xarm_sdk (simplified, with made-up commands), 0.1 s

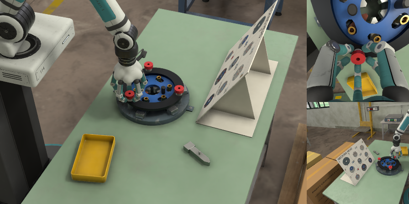R 434 56 889, 0 0 -100, 37 -93 0, 40, tips 0 -28 146, 27 -8 146, 17 23 146, -17 23 146, -27 -9 146. Base. Camera 963 -1196 2108, -24 69 -68, 95 31 -2
arm.set_servo_cartesian([434.2, 56.0, 888.5, 180.0, 0.2, 21.6])
arm.set_gripper_position(217)
arm.move_thumb(0.0, -28.2, 146.1)
arm.move_index(27.0, -8.5, 146.2)
arm.move_middle(16.6, 23.1, 146.4)
arm.move_ring(-16.7, 22.5, 146.0)
arm.move_little(-26.8, -8.7, 146.1)
base.move(0.0, 0.0, 0.0)

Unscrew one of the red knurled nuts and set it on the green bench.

arm.set_servo_cartesian([434.2, 56.0, 888.7, 179.9, 0.3, -3.9])
arm.set_gripper_position(221)
arm.move_index(27.1, -8.6, 146.2)
arm.move_middle(16.9, 23.3, 146.5)
arm.move_ring(-17.0, 23.0, 145.9)
arm.move_little(-27.2, -9.0, 146.0)
base.move(-0.1, 0.1, 0.0)
